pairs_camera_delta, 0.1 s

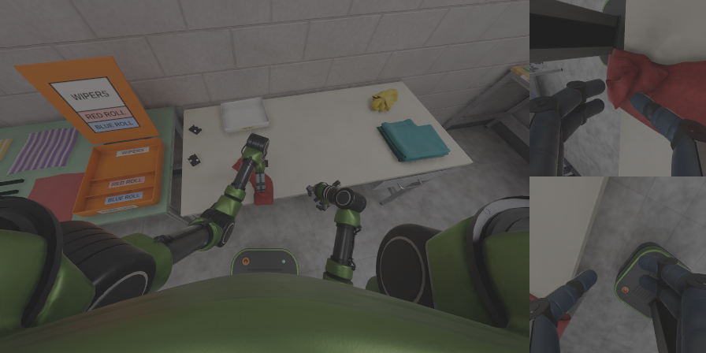R 230 106 808, -2 34 94, 65 72 -25, 43, tips 0 -30 145, 12 29 147, -12 29 147. L -20 51 851, 6 92 39, -8 -39 92, 26, tips 0 22 145, 12 -21 146, -12 -21 146. Base. Head 0 62. Camera 1645, 0 -47 -88

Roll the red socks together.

R: position x=+0 y=+0 z=+0 grip=-1 thumb thumb_x=+0 thumb_y=+0 thumb_z=+0 index index_x=+0 index_y=-1 index_z=+0 middle middle_x=+0 middle_y=-1 middle_z=-1 | L: position x=+3 y=+3 z=-8 rotation rx=+7.4 ry=-0.7 rz=-0.2 grip=+21 thumb thumb_x=+0 thumb_y=+13 thumb_z=+0 index index_x=+0 index_y=-13 index_z=+0 middle middle_x=+0 middle_y=-13 middle_z=+0 | base forward=+0 left=+0 turn_left=+0.0
